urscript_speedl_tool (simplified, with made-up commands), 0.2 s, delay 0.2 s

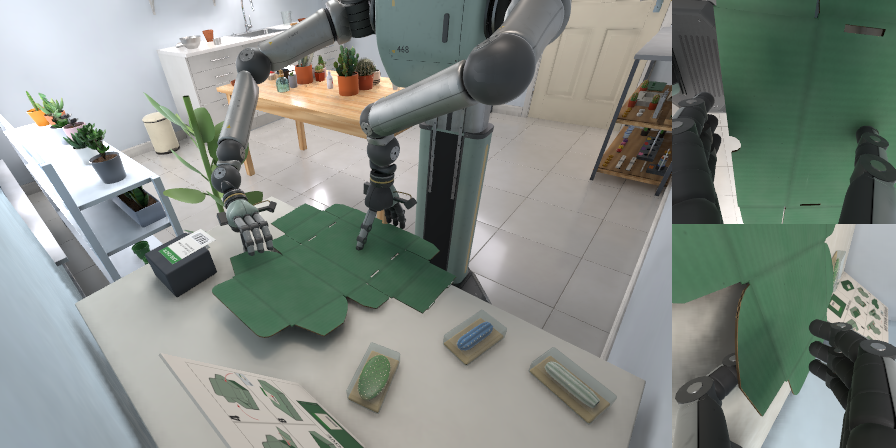R -236 534 646, 40 48 -78, 39 -86 -32, 50, tips 0 -35 145, 23 33 146, 0 33 146, -23 33 146. L 69 579 757, -5 100 -5, -69 -8 -72, 126, tips 0 83 142, 23 -74 146, 0 -74 147, -23 -74 147. Base. Camera 1386, -5 58 81, 100 9 0

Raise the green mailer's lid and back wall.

right: speedl(in_tool([0.088, 0.125, -0.083, -0.01, 0.34, -1.74]), a=5)
right: rq_move(155)
right: set_thumb([0.000, 0.000, 0.000])
right: set_index([0.000, 0.000, 0.000])
right: set_middle([0.000, 0.000, 0.000])
right: set_ring([0.000, 0.000, 0.000])
left: speedl(in_tool([0.000, 0.000, 0.000, 0.00, 0.00, 0.00]), a=5)
left: rq_move(6)
left: set_thumb([0.000, -0.013, 0.001])
left: set_index([0.000, 0.000, 0.000])
left: set_middle([0.000, 0.000, 0.000])
left: set_ring([0.000, 0.000, 0.000])
set_base([0.000, 0.000, 0.00])
